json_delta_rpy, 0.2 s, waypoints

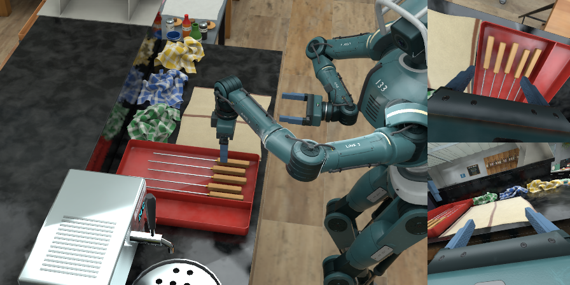R 385 -95 52, 100 1 1, 1 -100 0, 110. L 537 191 113, 0 0 -100, -1 100 0, 99. Base. Camera 372 1545 1359, 11 -73 -67, -99 -16 1

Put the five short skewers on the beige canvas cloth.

{"right": {"position": {"x": 0.3, "y": 0.9, "z": 0.6}, "rotation": {"roll": -0.2, "pitch": -0.3, "yaw": 0.3}}, "left": {"position": {"x": 2.9, "y": -0.8, "z": -21.8}, "rotation": {"roll": -0.3, "pitch": -0.2, "yaw": 0.0}}, "base": {"forward": -0.1, "left": -0.3, "turn_left": 0.0}}
